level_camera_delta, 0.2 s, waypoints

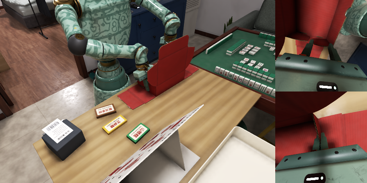R 28 635 766, 20 95 -22, -76 1 -65, 2. L 159 557 953, -1 100 0, -64 0 77, 50. Base. Camera 1442, -3 65 76, 100 5 0

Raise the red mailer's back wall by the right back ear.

R499507498502500502498 L520514497500500500501 B500500500
